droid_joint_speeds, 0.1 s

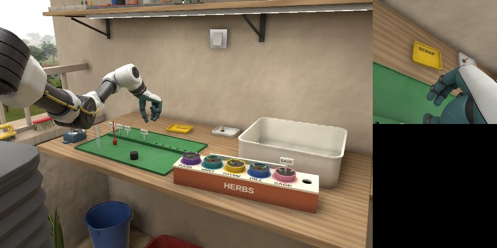R joints 54 -9 49 -28 -72 37, 695 -191 112, 0 0 -100, 87 -49 0, 19, tips 15 29 124, 24 64 125, 7 63 126, -10 40 66, -21 39 60. Torso joints 402. Base. Camera -407 -655 479, 91 25 -31, 27 -96 -1

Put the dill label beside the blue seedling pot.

[-0.01, 0.01, 0.03, 0.02, -0.01, -0.01, 0.80, 0.000, 0.000, 0.000, 0.000, 0.000, 0.000, 0.000, 0.000, 0.000, 0.000, 0.000, 0.000, 0.000, 0.000, 0.000, 0.000, 0.022, 0.072, 0.51]
